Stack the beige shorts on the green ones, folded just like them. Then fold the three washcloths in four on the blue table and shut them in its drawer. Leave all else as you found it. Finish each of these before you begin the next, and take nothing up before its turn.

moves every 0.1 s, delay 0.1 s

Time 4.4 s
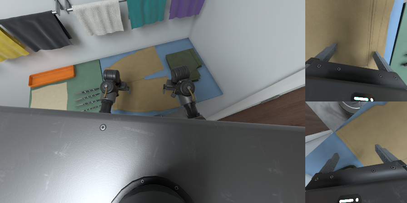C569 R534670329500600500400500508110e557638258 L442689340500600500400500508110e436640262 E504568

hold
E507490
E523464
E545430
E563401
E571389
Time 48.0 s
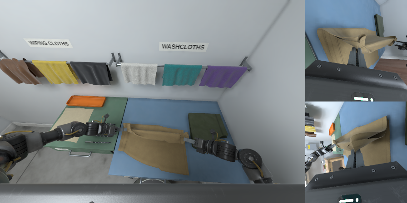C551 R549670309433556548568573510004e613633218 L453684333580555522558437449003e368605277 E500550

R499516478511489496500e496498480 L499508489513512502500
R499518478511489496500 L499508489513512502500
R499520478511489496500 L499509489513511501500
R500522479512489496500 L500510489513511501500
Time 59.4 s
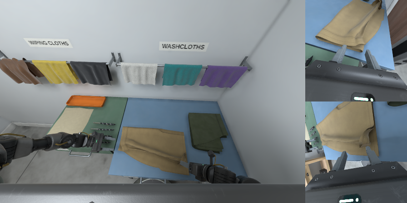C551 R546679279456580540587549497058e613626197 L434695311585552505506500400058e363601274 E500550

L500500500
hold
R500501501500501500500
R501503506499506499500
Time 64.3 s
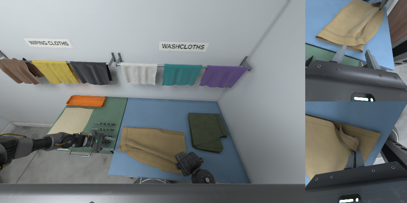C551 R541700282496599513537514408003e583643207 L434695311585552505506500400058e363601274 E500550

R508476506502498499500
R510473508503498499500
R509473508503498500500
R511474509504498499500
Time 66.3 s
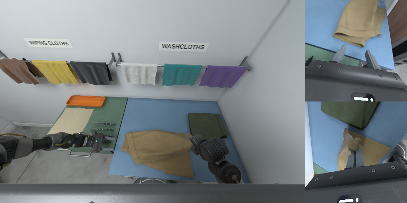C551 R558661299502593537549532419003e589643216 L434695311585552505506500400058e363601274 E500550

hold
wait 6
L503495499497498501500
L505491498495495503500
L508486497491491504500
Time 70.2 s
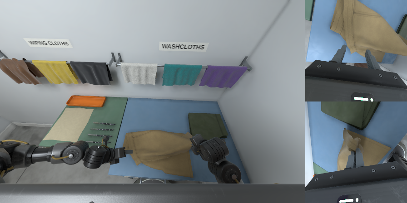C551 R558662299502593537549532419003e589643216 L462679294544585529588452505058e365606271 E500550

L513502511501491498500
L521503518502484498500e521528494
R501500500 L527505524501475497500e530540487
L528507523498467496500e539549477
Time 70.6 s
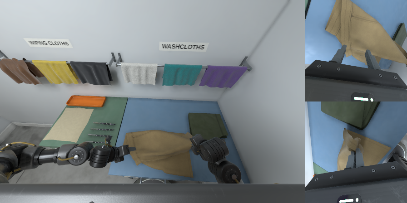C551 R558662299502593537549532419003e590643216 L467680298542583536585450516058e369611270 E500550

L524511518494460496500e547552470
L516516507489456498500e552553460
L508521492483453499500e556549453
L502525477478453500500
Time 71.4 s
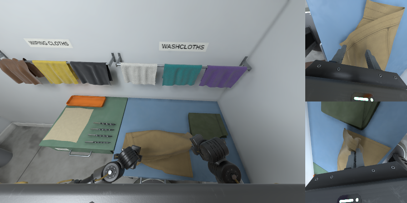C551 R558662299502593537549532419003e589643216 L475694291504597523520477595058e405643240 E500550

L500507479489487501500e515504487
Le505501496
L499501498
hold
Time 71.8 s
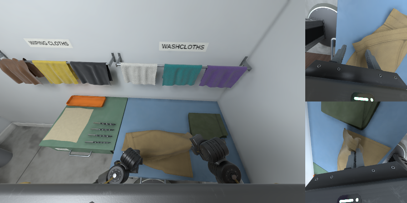C551 R558662299502593537549532419003e589643216 L475697283501599510505490599058e412645233 E500550

hold
hold
L500509499500500500479
L499518498500500500478
L499525498
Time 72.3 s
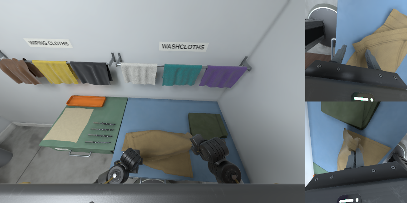C551 R558662299502593537549532419003e589643215 L475697283501599510505490599058e412645233 E500550

L500524499
L500516500
hold
hold
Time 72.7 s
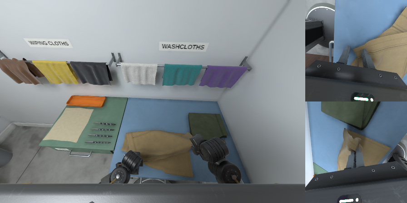C551 R558662299502593537549532419003e589643216 L475706283501599510505490599036e416646228 E500550

hold
L500501501500500500494
L500501502500500500488
L500501504
L500501504500500501493
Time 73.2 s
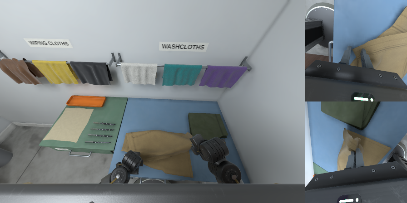C551 R558662299502593537549532419003e589643216 L475706283501599510505490599024e416646228 E500550

L500501504
L500501503500500500494
L500501504
L500501503500500500496
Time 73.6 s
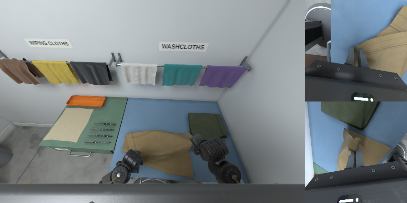C551 R558662299502593537549532419003e589643215 L475706285500599511505489599012e416646229 E500550

L500501504
L500501504500500500495
L500501504
L500502503
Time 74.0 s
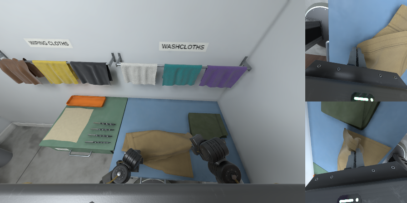C551 R558662299502593537549532419003e589643216 L475706286501599511505489599002e417646229 E500550

L500502502
L500501502
hold
hold
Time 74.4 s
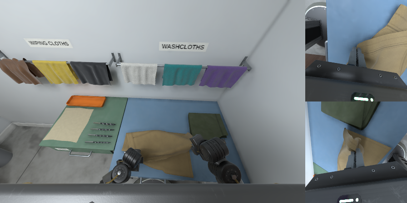C551 R558662299502593537549532419003e589643216 L475706287501599511505489599002e418647229 E500550

hold
R501499502 L496496503
R501498505 L491490506501500500500
R502497510 L486482512502500500500
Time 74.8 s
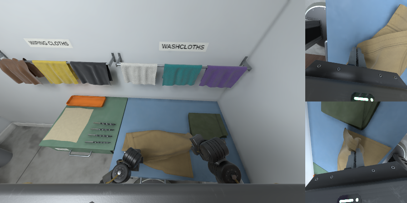C551 R558662299502593537549532419003e589643216 L475705287501599511505489599002e418647229 E500550

R503495515 L483477517
R504493518 L482474522502500500500
R504492518 L482475524
R504491518501500500500 L483476525502500501500
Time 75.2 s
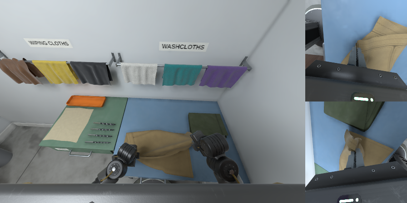C551 R559660304502593537549532419003e587644220 L469698293501599513505487599002e416646230 E500550

R504489519 L483477527
R504487519502500499500 L483478528
R504485519 L483480529501499500500
R505485519502500499500 L484480530
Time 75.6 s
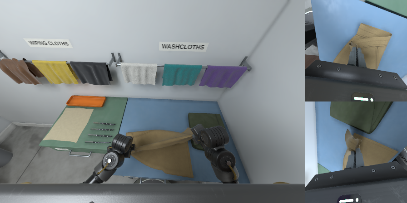C551 R560656311501593538549532419003e585646228 L463689303501599514506486599002e418647233 E500550

R506484520 L484481530
R506483520502501499500 L484482530501500501500
R507482521502501499500 L484483531
R507482521503501499500 L485483532501500502500
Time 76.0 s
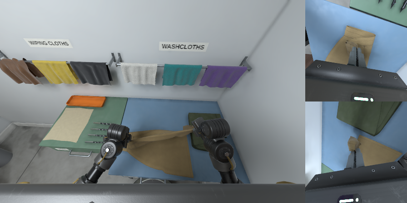C551 R561651318501592539549534420003e582646238 L458681314502599516505484599002e423647239 E500550

R507482521 L485483534501499502500
R507483522503502498500 L487484534
R504484522 L492484535501500501500
R503484523503500499500 L496484536502500501500
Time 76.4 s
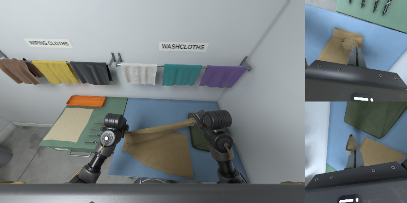C551 R563645326502591542549536421003e582645248 L453675326502599517505483598002e426646249 E500550

R502484523 L497484536
R502484523503500499500e491496524 L497485536
R502485523503501500500e464500519 L498486536502500500500
R502489520503501500500e460501513 L497489533503500500500
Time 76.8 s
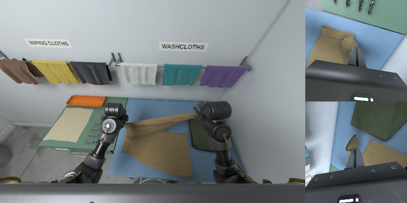C551 R563639334502590544550537422003e580644257 L452669339501598518505482598002e429644262 E500550

R501496514 L498495527504500500500
R501509501 L497507513504500501500
R501522490499500499500 L499517499503499501500
R502526484498500499500 L499520491
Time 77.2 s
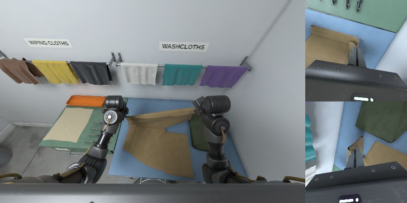C551 R564637340502589546549539422003e570644260 L452667349502598522505478597002e433641268 E500550

R501520485 L499516490502500500500
R500511491499501500500 L498510494
R500505496
L499502500
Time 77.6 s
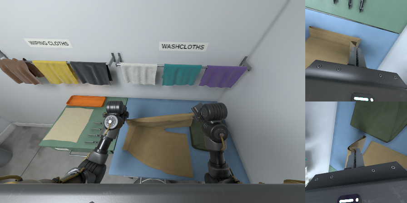C551 R563645335502590544550537422003e570646252 L452672347502597524505476597002e433643263 E500550

hold
hold
hold
hold
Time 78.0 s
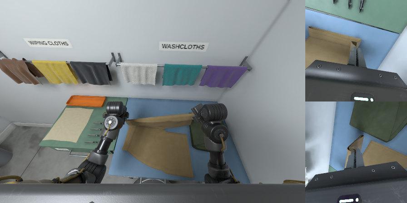C551 R563646335502590544549537421003e570646251 L452673347502597524505476597002e433643263 E500550

hold
hold
hold
hold
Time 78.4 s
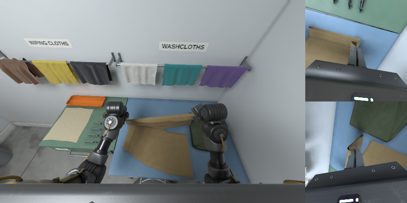C551 R564646335502590544549537421003e570646252 L452673347502597524505476597002e433643263 E500550

hold
hold
hold
hold
R501502494 L499501496
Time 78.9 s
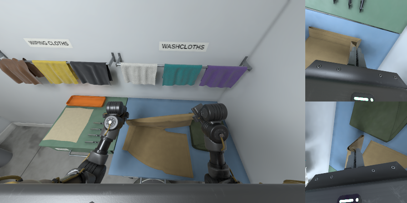C551 R563645335502590544549537421003e570646252 L452673347502597524505476597002e433644263 E500550

R500504487499500500500 L499502493501499501500
R499508478498500500500 L499504487502499501500
R499511471497500500500 L499505483503500500500
R499514468497500500500 L499506481503500500500
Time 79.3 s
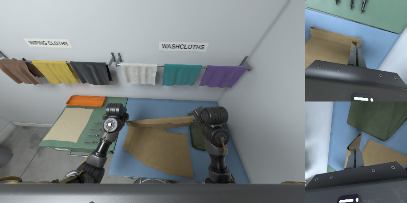C551 R563648330502591542549536421003e570647248 L452674344501597525505475597002e431644260 E500550

R499515468497500500500 L500506481503500500500
R499516468497501500500 L500507482503500501500
R499516469497501500500 L500507483504500500500
R499517469497500500500 L500508483504500500500
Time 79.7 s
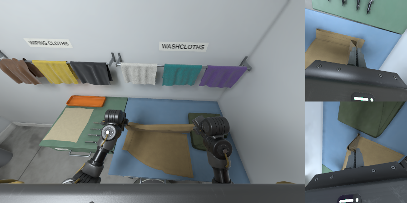C551 R563653318502592539549533419003e571648236 L452676337501596529505471596002e428646253 E500550

R498517469497500501500 L500508482504500500500
R499519469496500501500 L500509483504500500500
R499519470496500500500 L500510483504500500500
R499521472496500500500 L500511484504499499500
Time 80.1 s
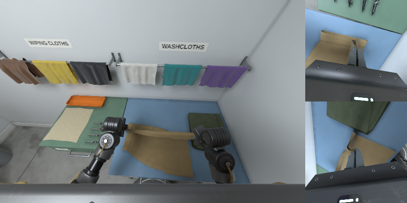C551 R562660307500594535548530418003e571647223 L452679331502594534505466594002e425647244 E500550

R499521473496500500500 L500511485505500500500
R498522474496500501500 L500512485505500500500
R498523475496500500500 L500513486505500500500
R498524475496500500500 L500514486505500500500e491498479
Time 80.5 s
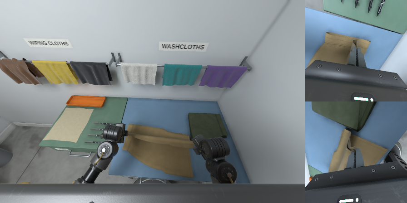C551 R561668297500595530549526417003e572645211 L452683325502592539505461592002e420647236 E500550

R499524475496500500500 L500514486505500500500e492498479
R500524476497500501500 L500514487505500500500e491498481
R500524476497500501500 L499514488505500500500e490498483
R499524477498500500500 L500514488504500500500
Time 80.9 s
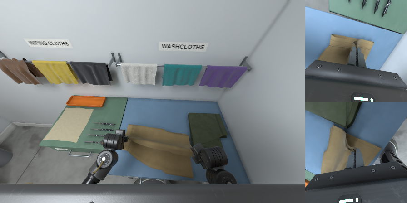C551 R561677288499597526549523416003e573642200 L452689320502589545505455589002e417646228 E500550

R499524477498500500500 L500513488504500500500
R500524477498500500500 L500513489504500500500
R500524477 L500513489504500500500
R500525477498500500500 L500514489503500500500
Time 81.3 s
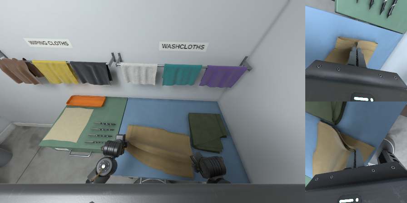C551 R560686279499597523548521415003e574638191 L452694316502587549505451587002e414645223 E500550

R500525478 L500513490503500500500
R499521482 L500512493
R500516487499500500500e504494491 L499509495502500500500
R501509493
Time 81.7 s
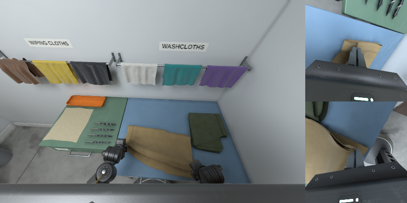C551 R560695272498598522549520415003e580634186 L452698313503585552505448585002e414644218 E500550

hold
hold
hold
hold
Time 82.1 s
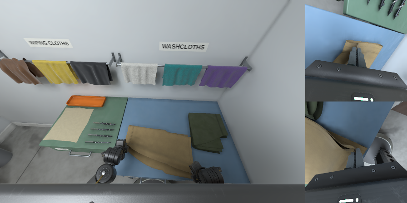C551 R560697271498598521548519415003e578633184 L452699312503585553505447585002e413644217 E500550

hold
hold
hold
R500500501 L500501502
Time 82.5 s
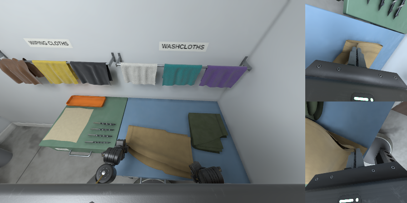C551 R560697271498598521548519415003e578633184 L452699312503585553505447585002e413644217 E500550

R500501503 L500502503501499500500
R499503506 L500502505502499500500
R498505507 L499503506502500500500
R497506506 L499504506503500500500
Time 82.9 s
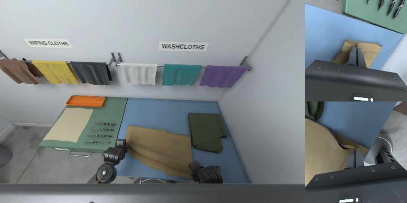C551 R559697272498598521548519415003e579634185 L452700313502584554504446584002e413644217 E500550

R497507505 L499505504503500500500e503500498
R497509502 L500506501503500500500
R498509500 L500506499503500500500
R498508499 L500505499503500500500
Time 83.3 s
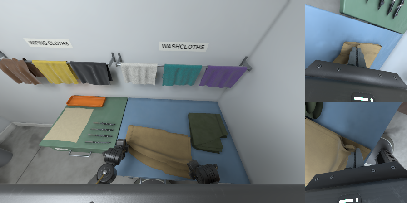C551 R558701274498598521548519415003e581635188 L452702315503582557504443582002e414644217 E500550

R498506499 L500504499
hold
hold
hold
